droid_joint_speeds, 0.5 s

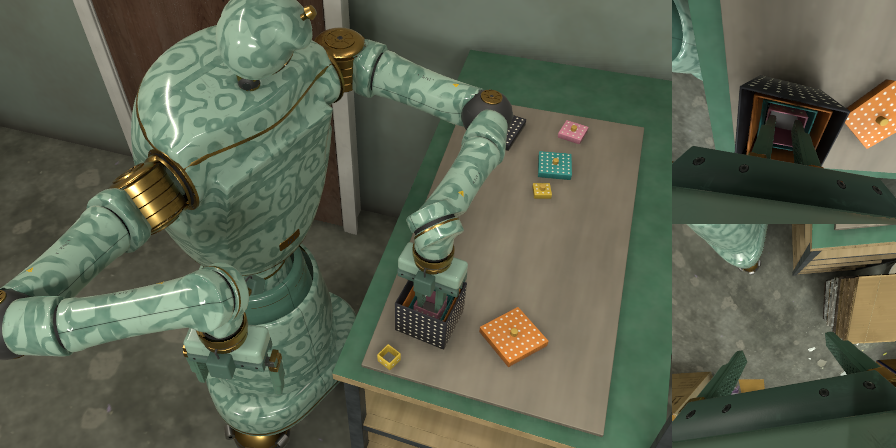R joints 141 74 -112 124 -115 118 -111, 418 -339 190, 1 0 -100, 87 50 0, 110. L joints 99 17 -89 96 119 -109 37, 503 26 65, 1 -1 -100, 97 24 0, 23. Torso joints 206. Camera 927 -596 1121, -48 46 -74, 74 67 -7

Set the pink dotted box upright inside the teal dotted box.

[0.00, 0.00, 0.00, 0.00, 0.00, 0.00, 0.00, 0.00, -0.07, -0.01, -0.01, -0.02, -0.08, 0.04, -0.03, 0.75, 0.000]
